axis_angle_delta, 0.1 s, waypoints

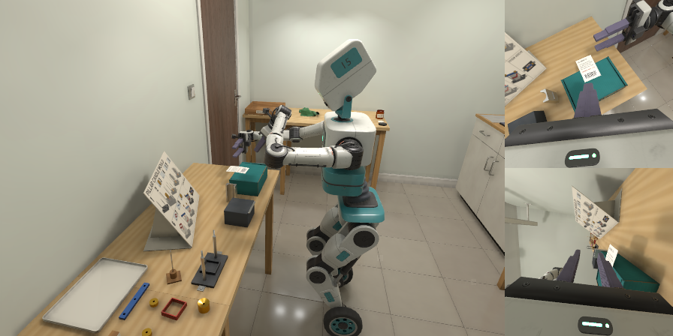R 625 -151 160, 15 99 -5, -1 -5 -100, 43. L 476 -26 232, 52 -24 -82, -42 -91 -1, 0. Base. Camera 250 1441 810, 15 -89 -42, -99 -16 -1

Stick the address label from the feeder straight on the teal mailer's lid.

right position: 0.0 -0.1 -2.0; rotation: -0.37 -0.87 0.32 0.7
left position: 0.0 0.0 -2.0; rotation: 0.01 -0.17 0.98 0.6; gripper: 0.0
